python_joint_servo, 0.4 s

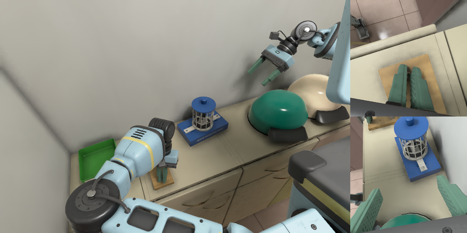R joints 114 39 -84 81 -53 69 -51, 561 -106 253, 0 72 -70, 100 0 0, 80. L joints 110 59 -106 104 93 -97 -164, 398 370 33, -32 19 -93, 49 87 1, 7. Torso joints 469. Base. Camera 56 400 690, 68 -20 -71, -34 -94 -6
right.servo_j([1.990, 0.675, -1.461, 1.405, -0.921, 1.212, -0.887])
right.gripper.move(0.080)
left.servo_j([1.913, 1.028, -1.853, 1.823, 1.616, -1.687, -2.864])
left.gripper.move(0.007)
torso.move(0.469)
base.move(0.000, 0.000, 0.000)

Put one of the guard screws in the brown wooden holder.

left.servo_j([1.912, 1.024, -1.853, 1.816, 1.621, -1.692, -2.867])
left.gripper.move(0.020)
